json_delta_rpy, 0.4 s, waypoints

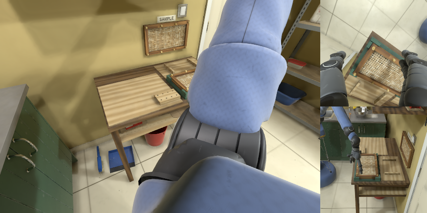R 52 -1127 172, 0 0 -100, 11 99 0, 152, tips 0 -90 177, 15 88 178, -15 88 179. Base. Head -63 42. Camera 89 -84 583, 34 -66 -67, -89 -45 0

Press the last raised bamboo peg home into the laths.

{"arm": {"position": {"x": 1.8, "y": 0.2, "z": -11.8}, "rotation": {"roll": -0.2, "pitch": -0.1, "yaw": 11.4}, "grip": 0.79, "thumb": {"thumb_x": 0.0, "thumb_y": 16.3, "thumb_z": -0.5}, "index": {"index_x": 0.0, "index_y": -20.1, "index_z": -0.4}, "middle": {"middle_x": 0.0, "middle_y": -19.8, "middle_z": -0.6}}}
